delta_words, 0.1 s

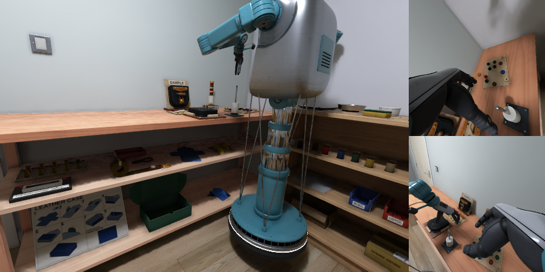R 454 -327 1437, -28 87 -41, -82 0 57, 32, tips 15 14 125, 15 79 125, 6 44 74. L 228 -123 1351, 0 100 0, -8 0 -100, 96, tips 15 12 123, 21 -106 124, 4 -106 125. Base. Camera 996, 1 24 97, 100 -5 0

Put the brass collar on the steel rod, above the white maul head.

R right 0t500500500i500500500m500500500 L down 7 tipaway 0t500498501i500503500m500503500 B500500500
